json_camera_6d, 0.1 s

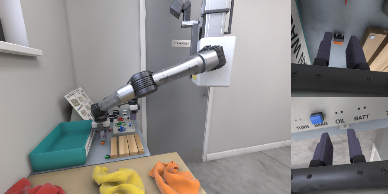R -90 150 980, 1 98 22, -22 -21 95, 29. L -256 235 785, 2 97 23, 99 -6 16, 29. Base. Camera 1292, -1 -98 -22
{"right": {"position": [-0.090, 0.150, 0.980], "rotation": [-0.974, 0.058, -0.217, -0.225, -0.215, 0.951], "gripper": 0.029}, "left": {"position": [-0.256, 0.235, 0.785], "rotation": [-0.170, -0.219, 0.961, 0.985, -0.058, 0.161], "gripper": 0.029}, "base": [0.000, 0.000, 0.000]}

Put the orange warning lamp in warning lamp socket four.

{"right": {"position": [-0.090, 0.150, 0.980], "rotation": [-0.974, 0.058, -0.217, -0.225, -0.215, 0.951], "gripper": 0.029}, "left": {"position": [-0.257, 0.254, 0.797], "rotation": [-0.170, -0.218, 0.961, 0.985, -0.056, 0.161], "gripper": 0.029}, "base": [0.000, 0.000, 0.000]}
